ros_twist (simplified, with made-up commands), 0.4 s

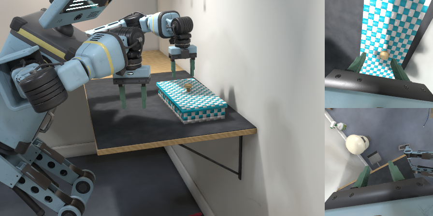R 431 -330 183, 1 0 -100, -100 5 -1, 53. L 592 154 149, 0 0 -100, 96 27 0, 70. Base. Camera 575 -1522 590, -4 94 -33, 100 3 -4

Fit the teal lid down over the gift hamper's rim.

right_twist: {linear: {x: 0.000, y: 0.000, z: 0.000}, angular: {x: 0.00, y: 0.00, z: 0.00}}
right_gripper: {position: 0.053}
left_twist: {linear: {x: -0.141, y: -0.002, z: 0.078}, angular: {x: 0.00, y: -0.01, z: 0.00}}
left_gripper: {position: 0.080}
cmd_vel: {linear: {x: 0.000, y: 0.000}, angular: {z: 0.000}}
